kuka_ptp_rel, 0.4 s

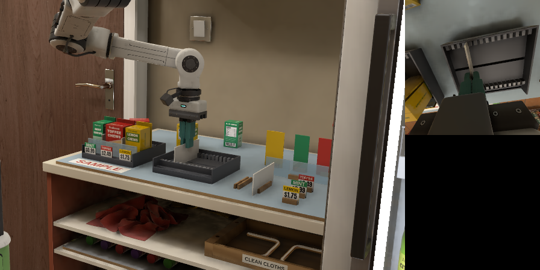R joints -60 72 108 111 -66 -81 -56, 692 2 81, 0 0 -100, 0 -100 0, 6. Torso joints 558. Base. Camera -579 -747 436, 85 47 -22, 49 -87 4

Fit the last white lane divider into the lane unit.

PTP_REL {A1 3.50, A2 3.00, A3 -4.84, A4 4.36, A5 -4.35, A6 -4.36, A7 -5.67}
GRIP(16.8)
